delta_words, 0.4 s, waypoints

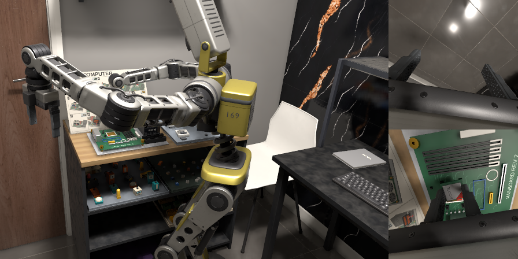R -314 719 1596, 1 100 -1, 52 -1 -85, 30. L -407 466 976, 0 100 0, 78 0 -62, 110. Base. Camera 798, 3 41 91, 100 -7 0

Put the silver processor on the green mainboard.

R left 28 down 24 near 11 cw 5 tipleft 1 close 29 L right 0 tipaway 0 B500500500
